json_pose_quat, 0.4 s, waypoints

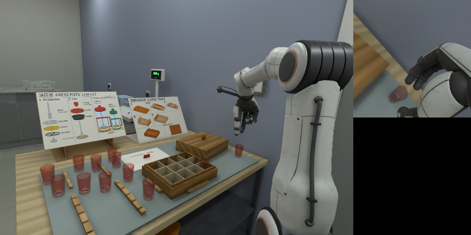R 447 -452 1020, 0 2 -100, 30 -95 -1, 49, tips 21 31 177, 34 102 178, 9 101 178, -14 57 94, -30 55 84. Base. Camera 4 405 1278, 71 -66 -23, -67 -74 6
{"arm": {"position": [0.447, -0.452, 1.020], "rotation": [0.008, -0.989, -0.151, -0.002], "gripper": 0.049, "thumb": [0.021, 0.031, 0.177], "index": [0.034, 0.102, 0.178], "middle": [0.009, 0.101, 0.178], "ring": [-0.014, 0.057, 0.094], "little": [-0.030, 0.055, 0.084]}, "base": [0.000, 0.000, 0.000]}

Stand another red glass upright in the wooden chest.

{"arm": {"position": [0.449, -0.495, 0.963], "rotation": [-0.001, -0.993, -0.118, -0.001], "thumb": [0.022, 0.032, 0.177]}}
